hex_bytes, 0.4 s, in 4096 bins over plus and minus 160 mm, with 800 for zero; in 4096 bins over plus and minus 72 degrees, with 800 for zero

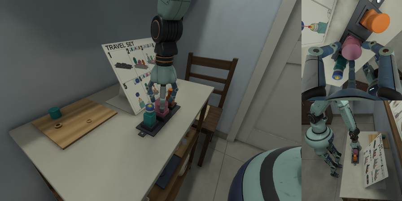R 46 273 457, 0 100 0, 84 0 -55, 59, tips 0 -37 147, 33 18 147, -32 19 147. Base. Camera 1144, 1 50 86, 100 -1 0

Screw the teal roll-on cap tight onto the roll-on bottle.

7FF7FE70280080080095E800800800800800800800800800800800800
